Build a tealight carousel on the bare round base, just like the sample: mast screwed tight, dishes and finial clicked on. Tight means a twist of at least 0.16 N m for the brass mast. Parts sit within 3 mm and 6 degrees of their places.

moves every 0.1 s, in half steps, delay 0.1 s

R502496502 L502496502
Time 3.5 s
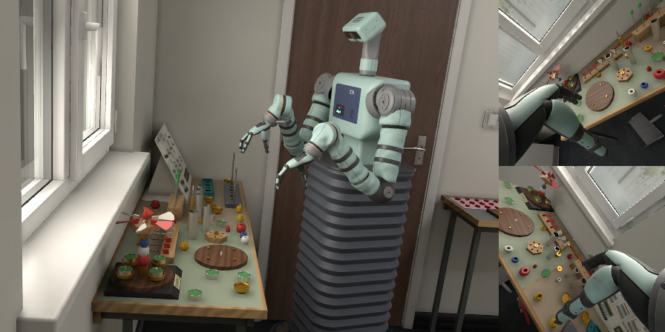C514 R514602731500600500405500467081t513490603i518589604m503590605e564610782 L544613655500600500594500533081t513510603i518411604m503410605e622615672

R502500502 L502500502
R502512502e480512515 L502512502e500514498
R500526502e469526523 L500526502e498530498
R499538504e476538516 L501536504e498542498
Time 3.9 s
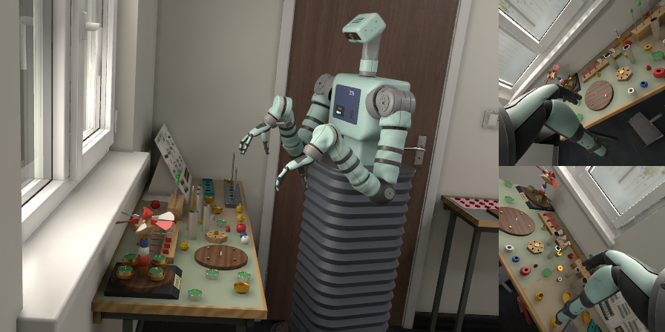C514 R515605731500600500405500468081t513490603i518589604m503590605e562611784 L545616655500600500594500533081t513510603i518411604m503410605e623616672

R500544502e480542515 L500542502e502544498
R502548502e481542517 L500548502e504544497
R502540502e489542506 L502540502e500542498
R502534502e495542495 L502534502500500500500e497542496
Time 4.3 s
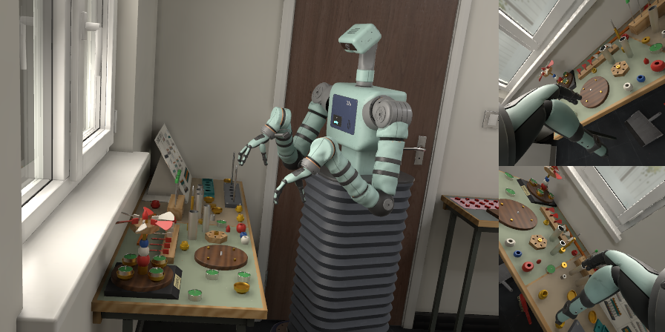C514 R514614731500600500405500468081t513490603i518589604m503590605e557620789 L544625655500600500594499533081t513510603i518411604m503410605e623626672

R502534502e499544492 L502536502e495542497
R500540502e499546494 L502540502e498542498
R500540502e501546494 L500538502e498542498
R502536502e499544492 L500536502e495542497
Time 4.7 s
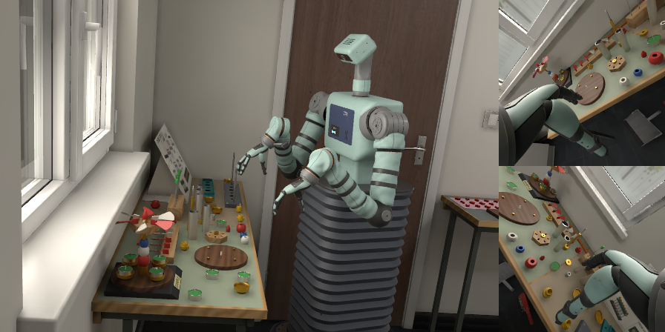C514 R514625731500600500405500467081t513490603i518589604m503590605e557630788 L545636655501600500594499533081t513510603i518411604m503410605e623635671

R502536502e493544495 L502536502e497542496
R502536502e488542498 L502536502e497542494
R500536502e488544498 L500536502e497542494
R500534502e495546493 L500534502e495542493
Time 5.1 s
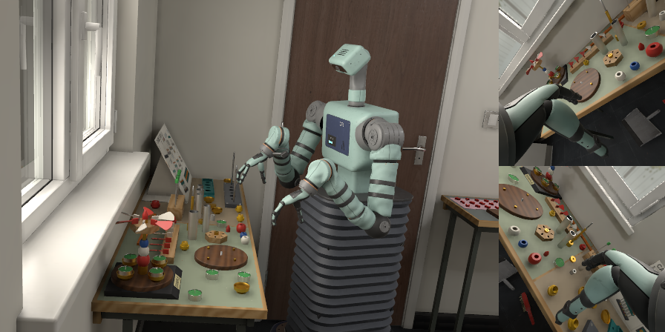C514 R514634731500600500405500467081t513490603i518589604m503590605e556640787 L544645656501600500594499533081t513510603i518411604m503410605e623645670

R502526502e505546479 L502526502e491542491
R502514502e502536477 L502514502e488534490
Re496514490 L502502500e494514491
hold
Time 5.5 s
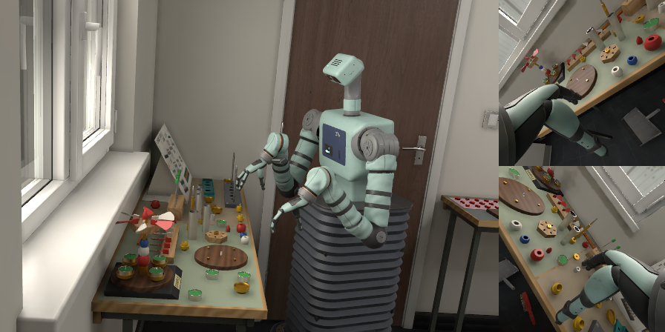C514 R514639731500600500405500467081t513490603i518589604m503590605e556650784 L544650656501600500594499533081t513510603i518411604m503410605e621654668

hold
hold
hold
hold
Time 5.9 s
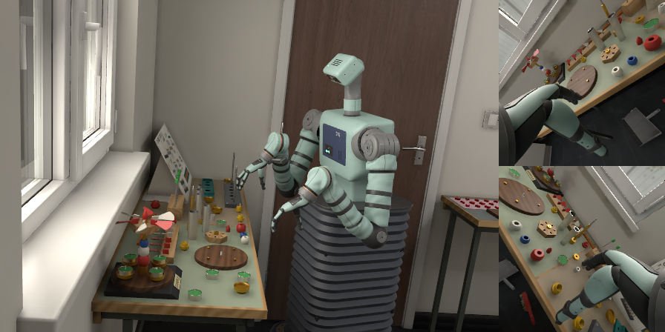C514 R514639731500600500405500467081t513490603i518589604m503590605e555650784 L545650655500600500594500533081t513510603i518411604m503410605e621654668

hold
Ri501500500m501500500
Ri502500500
Rm502500500
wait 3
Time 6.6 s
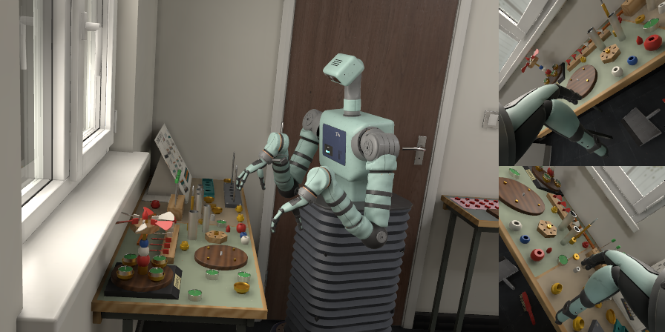C514 R514639731500600500405500467081t513490603i520589604m506590605e555650784 L544650655500600500594499533081t513510603i518411604m504410605e621654668

hold
hold
hold
Li501500500m501500500
Li502500500
Lm502500500
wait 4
B501501499
B505507493
B513517483
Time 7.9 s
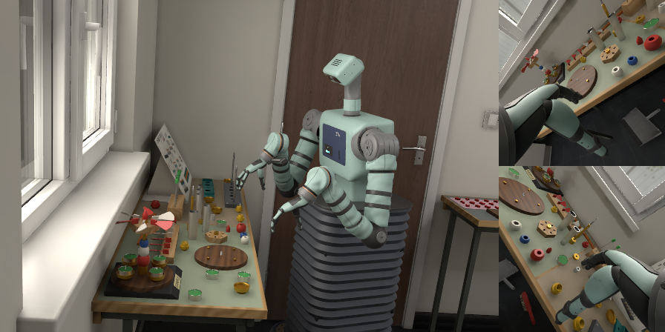C514 R514639731500600500405500468081t513490603i520589604m506590605e555650784 L544650655500600500595500533081t513510603i520411604m506410605e621654668

B522528473
B529537464
B534542458
B537545455
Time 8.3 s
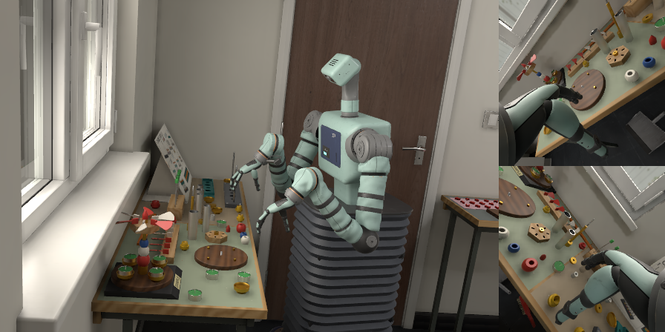C514 R507639724500600500403500477081t513490603i520589604m506590605e553650774 L530650646500600500597500524081t513510603i520411604m506410605e610654654

R501498504 B536545455
B533541459
B528535465
B521526474
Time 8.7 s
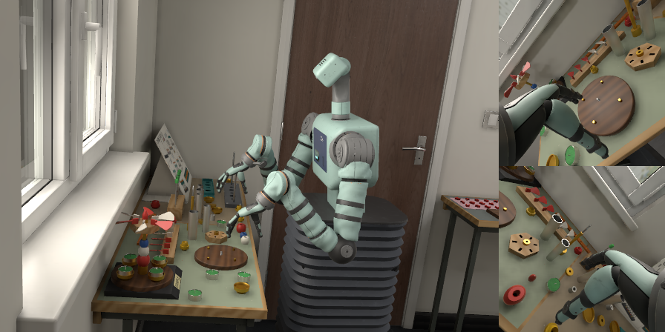C514 R495639715500600500401500490081t513490603i520589604m506590605e548650759 L507650634501600501599499511081t513510603i520411604m506410605e587654632

B513516484
hold
hold
hold
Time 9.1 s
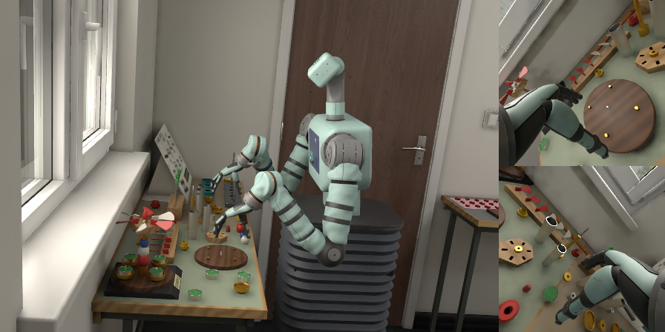C514 R491639713500600500400500494081t513490603i520589604m506590605e546650753 L500650632501600500600499506081t513510603i520411604m506410605e578654624

hold
hold
hold
hold
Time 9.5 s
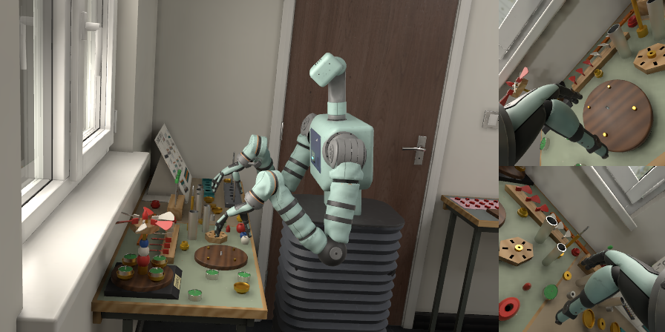C514 R492639713500600500400500494081t513490603i520589604m506590605e545650753 L501650632501600500600499507081t513510603i520411604m506410605e578654624

hold
hold
hold
R496496503500498502500
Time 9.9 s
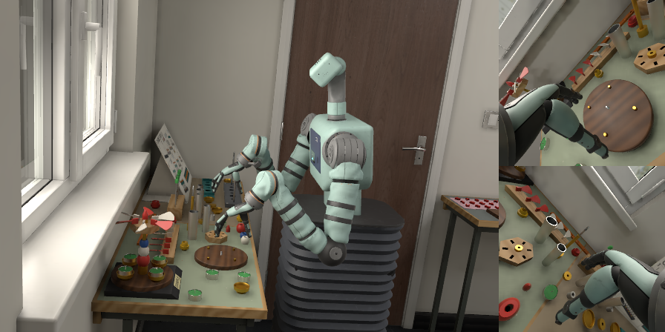C514 R492639713500600500400500494081t513490603i520589604m506590605e546650753 L501650633501600500600499507081t513510603i520411604m506410605e578654624

R493494505501496506500e478494530
R489490508501496508500e467488546
R486488512501494508500e455482560
R483488519504494510500e447472573
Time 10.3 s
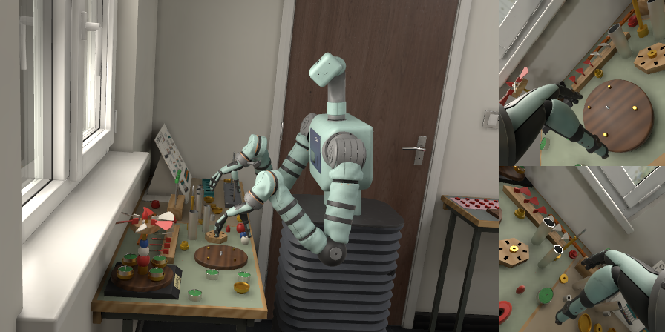C514 R490638714497600501400497492081t513490603i520589604m506590605e541649759 L501650632501600500600499507081t513510603i520411604m506410605e578654624

R482486527506494509500e441460587
R479484536505494507500e437442597
R479484546507496505500e438426605
R479480558509500503500e445406608
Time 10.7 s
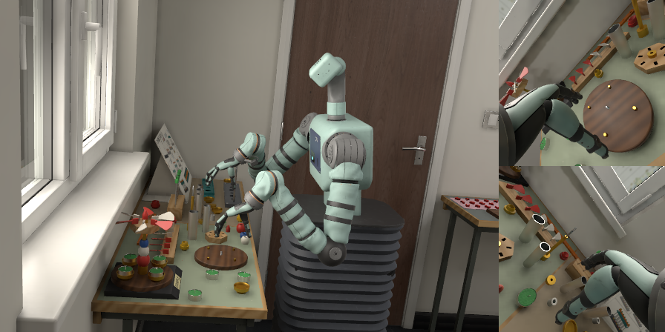C514 R484635721489599505401490486081t513490603i520589604m506590605e529640777 L501650632501600500600499507081t513510603i520411604m506410605e578654624

R481476572510506500500e455388611
R483472584510512498500e469374608
R487466595509520494500e484364602
R493458606507528495500e505360594
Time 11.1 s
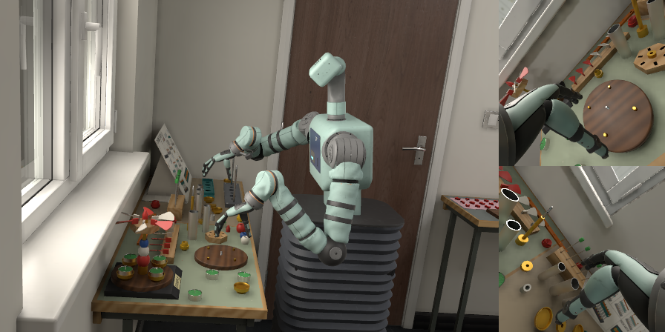C514 R480631738490599513401491492081t513490603i520589604m506590605e519616802 L501650633501600500600499507081t513510603i520411604m506410605e578654624

R500450611503534495500e528360585
R506446611501538494500e547364576
R515444607497544494500e561372561
R524442599494546499500e570390547
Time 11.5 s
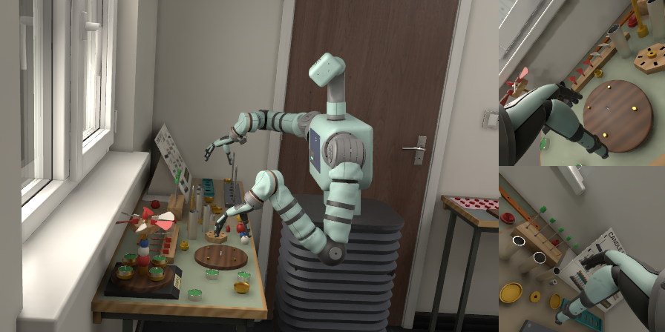C514 R480622759496599517401494514081t513490603i520589604m506590605e524585821 L501650633501600500600499507081t513510603i520411604m506410605e578654624

R530444588490546502500e577410538 Le496500501
R533450576488542500500e577428528
R530458562488538502500e572442521
R530464550488534504500e562454510
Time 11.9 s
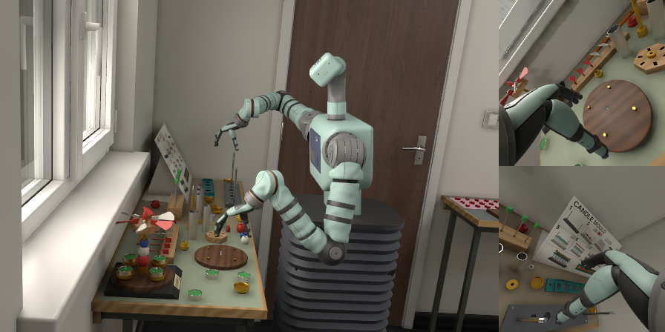C514 R486610779501600509412497547081t513490603i520589604m506590605e542564830 L501650633501600500600499507081t513510603i520411604m506410605e578654624

R526472536490526502500e550470506
R518480523494518501500e531482503
R510488513496510501500
hold
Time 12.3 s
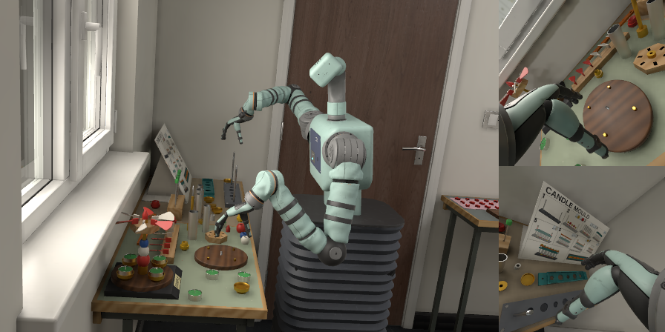C514 R491604788500600500424500565081t513490603i520589604m506590605e554556832 L501650633501600500600499507081t513510603i520411604m506410605e578654624

hold
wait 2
R504496497
R506494497
hold
